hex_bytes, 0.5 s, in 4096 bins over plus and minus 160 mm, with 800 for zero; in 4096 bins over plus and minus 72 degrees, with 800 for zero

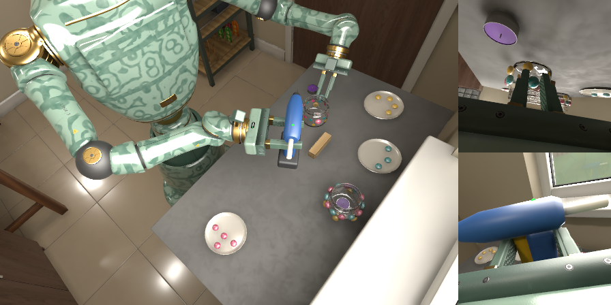R 72 590 399, 98 0 -20, -20 -1 -98, 51. L 197 779 682, -34 71 -62, 88 0 -48, 17. Base. Camera 1625, -13 84 52, 99 16 0

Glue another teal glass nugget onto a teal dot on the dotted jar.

8008008008008008008CC7A7800885800800800DE6800800800
